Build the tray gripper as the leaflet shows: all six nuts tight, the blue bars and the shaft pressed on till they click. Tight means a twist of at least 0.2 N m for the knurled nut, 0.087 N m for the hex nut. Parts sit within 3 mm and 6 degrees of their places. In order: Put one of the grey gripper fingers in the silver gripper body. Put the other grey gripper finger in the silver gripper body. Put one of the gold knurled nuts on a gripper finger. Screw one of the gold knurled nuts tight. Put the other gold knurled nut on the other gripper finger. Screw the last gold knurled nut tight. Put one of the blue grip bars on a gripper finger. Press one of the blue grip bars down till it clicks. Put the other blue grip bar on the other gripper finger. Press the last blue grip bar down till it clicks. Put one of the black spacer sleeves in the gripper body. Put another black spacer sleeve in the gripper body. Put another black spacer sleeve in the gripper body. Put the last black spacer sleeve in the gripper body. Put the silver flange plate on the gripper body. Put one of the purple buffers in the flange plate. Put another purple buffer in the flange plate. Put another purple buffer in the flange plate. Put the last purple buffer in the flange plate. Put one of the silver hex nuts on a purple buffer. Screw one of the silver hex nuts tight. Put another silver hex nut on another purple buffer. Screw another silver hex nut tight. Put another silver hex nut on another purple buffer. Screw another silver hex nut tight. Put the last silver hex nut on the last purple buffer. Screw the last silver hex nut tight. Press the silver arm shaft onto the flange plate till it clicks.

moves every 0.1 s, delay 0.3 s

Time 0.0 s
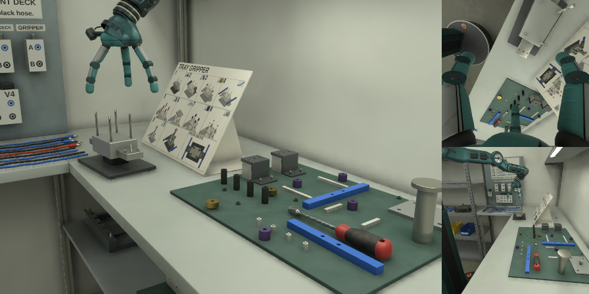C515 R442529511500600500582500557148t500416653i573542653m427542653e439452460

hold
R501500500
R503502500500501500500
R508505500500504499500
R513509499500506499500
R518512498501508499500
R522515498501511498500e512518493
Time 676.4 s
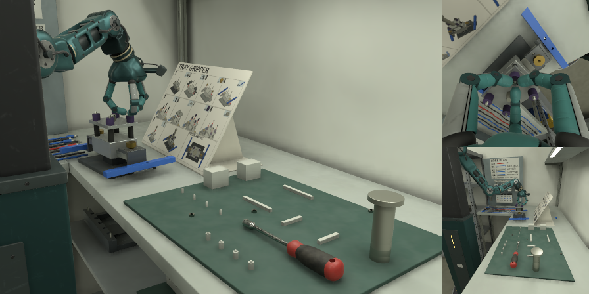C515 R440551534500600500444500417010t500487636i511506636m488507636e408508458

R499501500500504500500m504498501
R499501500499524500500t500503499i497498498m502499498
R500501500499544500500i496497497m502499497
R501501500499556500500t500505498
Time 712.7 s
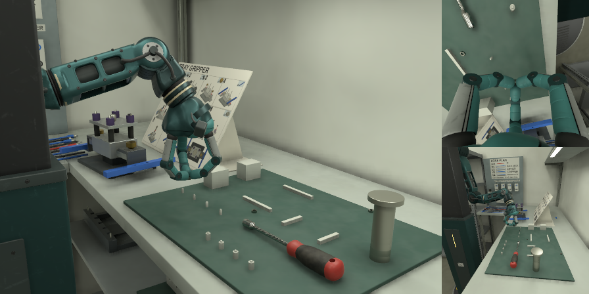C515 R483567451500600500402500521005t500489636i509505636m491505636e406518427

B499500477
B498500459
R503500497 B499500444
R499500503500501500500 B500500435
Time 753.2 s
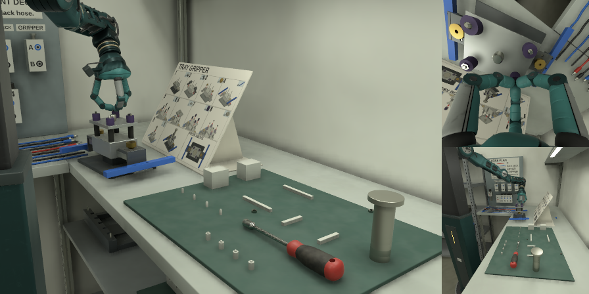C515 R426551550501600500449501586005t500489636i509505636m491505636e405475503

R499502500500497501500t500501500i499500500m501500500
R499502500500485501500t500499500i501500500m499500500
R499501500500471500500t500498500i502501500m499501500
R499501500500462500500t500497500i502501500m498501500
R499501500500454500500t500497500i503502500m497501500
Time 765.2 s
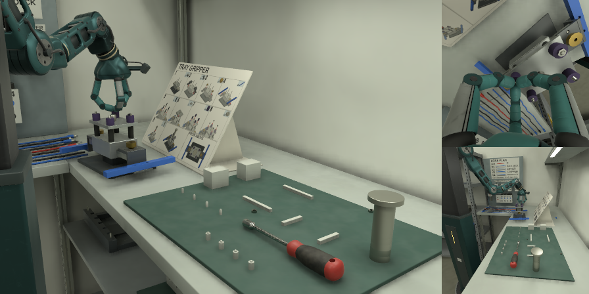C515 R426552550501600500450500413005t500489636i509505636m491505637e402508472

R500501500500519500500
R500501500500519500500
R500501500500518500500
R500501500500517500500
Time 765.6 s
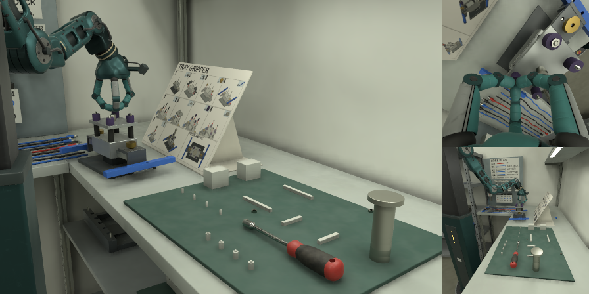C515 R426552550500600500431500428005t500489636i509505636m491505637e401507474

R500501500499512500500
hold
hold
Rt500503498i496498497m504497497
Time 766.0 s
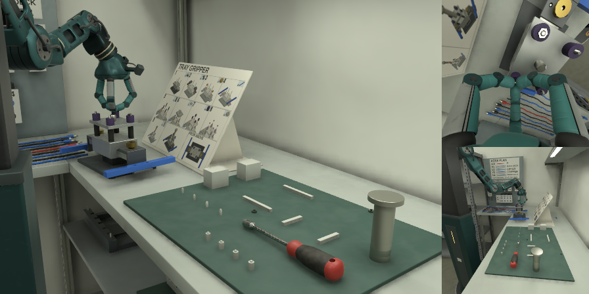C515 R426552550500600500415501447005t500489636i509505636m491505637e400505476

Rt500501499i499499499m501499499
Rt500499500i501500500m499500500
Rt500498500i501501500m499501500
Rt500497500i502501500m498501500
Rt500497500i503502500m497502500
Rt500497500m497502500
R500500500
hold
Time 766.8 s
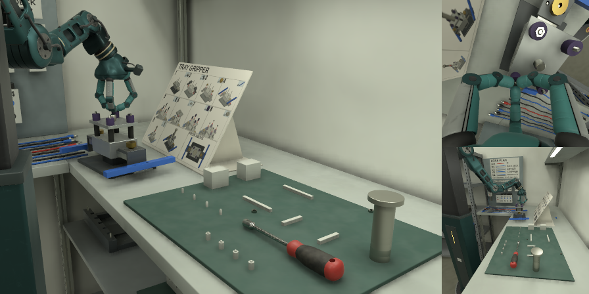C515 R426552550500600500414500449008t500488636i510506636m490506637e399505477

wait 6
Rt500505500i496498500m505497500
hold
Rt500505500i496498500
Rt500499500i496498500
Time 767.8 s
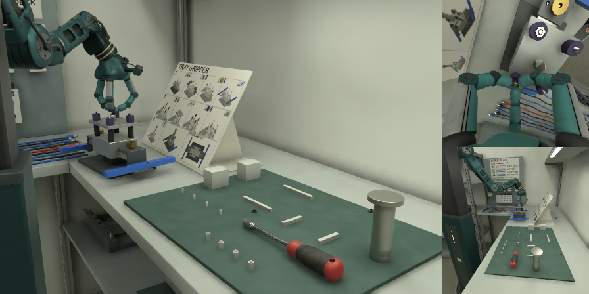C515 R426552550500600500414500449014t500485636i513507636m487508637e399505477

R500500500t500503498i495497497m505497496
hold
Ri497498496
hold
hold
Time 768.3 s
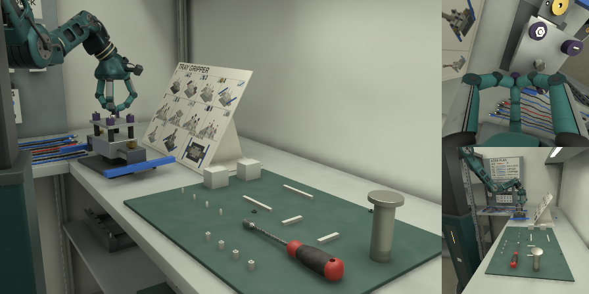C515 R426552550500600500414500449005t500489636i509505637m491505637e399505477

Rt500503498i496498497
R500501501500504500500i495497497m505497496
R500501501500511500500t500504497i495497496m506496495
R500501501500516500500i494496496
R500501501500518500500t500505497i493496495m507496495
R500500500500518500500m508495494
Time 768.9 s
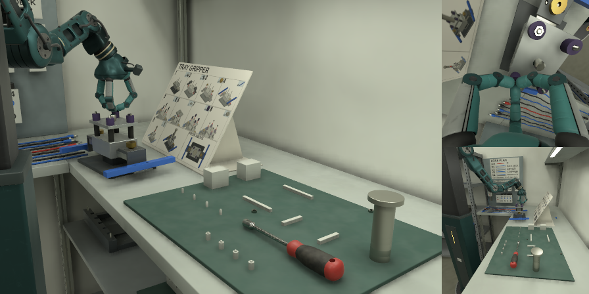C515 R426552550500600500412500452005t500489636i509505636m491505636e399505477

R500500500500518500500t500506496i492495494
R500501500500518500500m509494493
R500501500500518500500t500507495i491494493m510494492
R500500500500515500500i490494492
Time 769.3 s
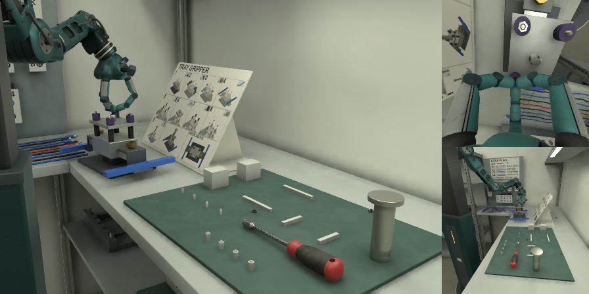C515 R426552550500600500403500475005t500489636i509505636m491505636e399502481

Rt500508495m511493491
Rt500508494i489493491m512493490
Rt500509494m512492490
Ri488493490m513492489
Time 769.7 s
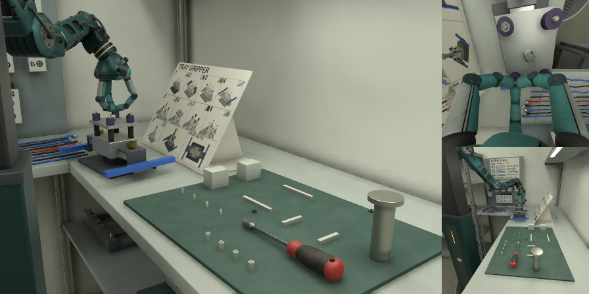C515 R426552550500600500400500498005t500489636i509505636m491505636e399499484

Rt500505497i493496495m507496495
Rt500499500i499500500m501500500
Ri501500500m499500500
Rt500498500i502501500m498501500
Rt500497500i503502500m497502500
hold
Rm498501500
Ri501501500
hold
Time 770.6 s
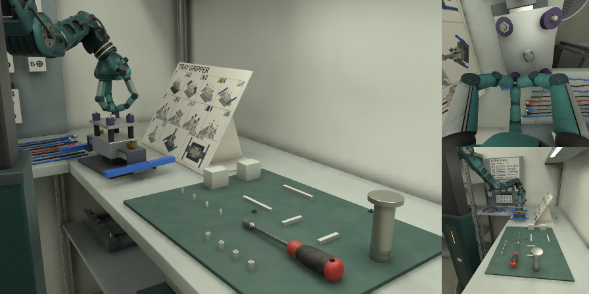C515 R426552550500600500400500498010t500487636i511506636m489506637e399499485

Rt500499501
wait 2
Rt500505500i496498500m504497500
hold
Rt500505500m504497500
Rt500500499i496498500m501500500
Rt500503497i496497497m505497496
hold
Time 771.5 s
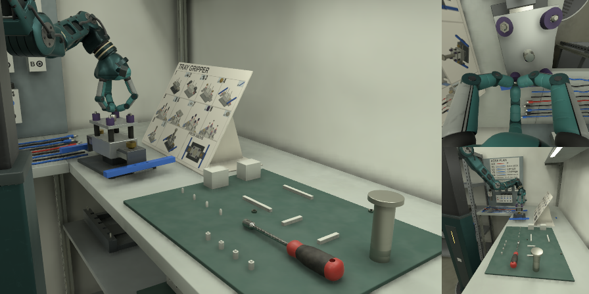C515 R426552550500600500400500498007t500488637i510506636m490506637e399499485

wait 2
Rt500504498i495497496m506497496
hold
R500501501500504500500t500505498i494496495m507496495
R500501501500511500500t500505497m508495494
R500501500500516500500t500506497i493496494
R500501500500518500500t500506496i492495493m509494493
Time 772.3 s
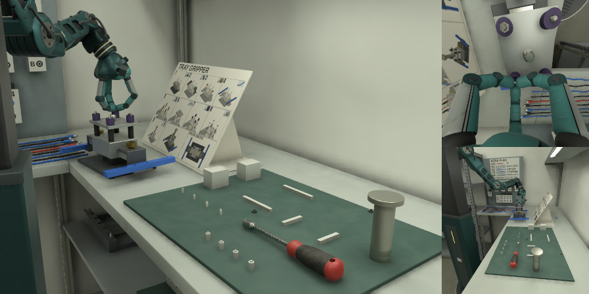C515 R426552550500600500400500498005t500489636i509505636m491505637e399499485

R500501500499518500500t500507496m510494492
R500501500499518500500i490494492
R500501500500519500500t500508495i490494491m511493491
R500501500500519500500
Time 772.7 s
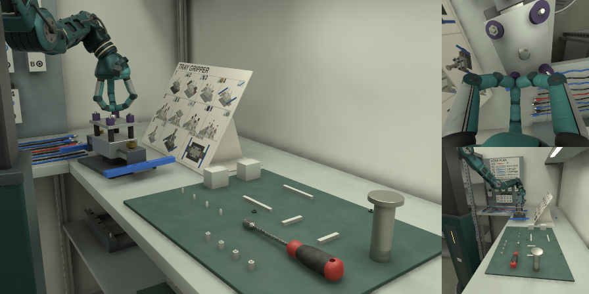C515 R426552550500600500402500518005t500489636i509505636m491505637e399496488

R500501500500514500500i489493490m512492490
R500501500500507500500t500509494i488493489m513492489
hold
Rt500510493i487492488m514491488
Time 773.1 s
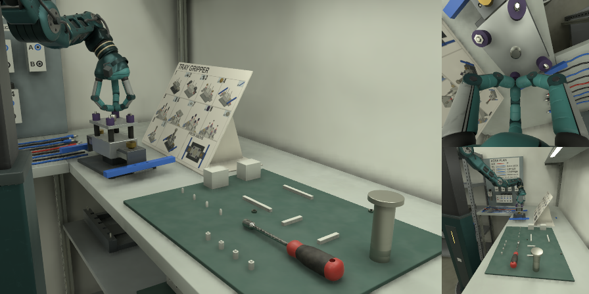C515 R426552550501600500410500543005t500489636i509505636m491505637e400491493

hold
Rt500505497i492496494m508495494
Rt500500501i499500500m501500500
Rt500499500i501500500m499500500
Rt500498500i502501500m498501500
Rt500497500i503502500m497502500
Rt500497500
Ri502501500m497501500
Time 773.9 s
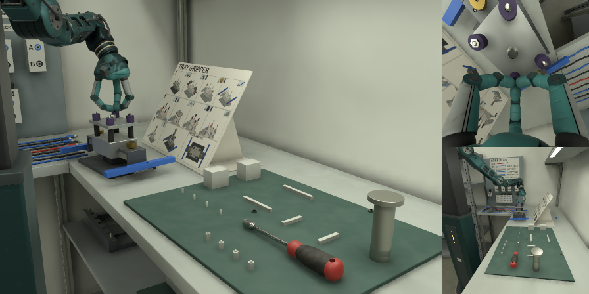C515 R426552550501600500413501549005t500489636i509505636m491505637e401490494

hold
Ri501501500
hold
hold
